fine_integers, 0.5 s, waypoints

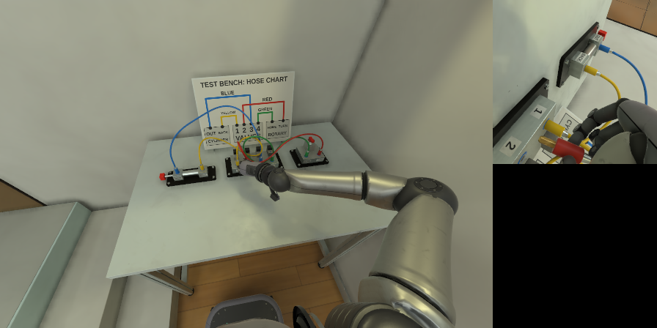R 569 -90 80, 84 -17 -52, 21 98 1, 3, tips 13 27 90, 16 48 92, 5 38 53, -8 36 47. Base. Camera 128 -14 582, 66 -10 -74, -15 -99 0
56889,-8995,7984,2271,21024,-1150,315,1314,2730,9007,1649,4783,9217,546,3828,5259,-826,3592,4671,0,0,0

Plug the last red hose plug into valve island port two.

62455,-10065,7250,2868,21226,-288,0,1507,3270,8808,1629,4241,8928,548,3831,5250,-826,3605,4756,2,6,2
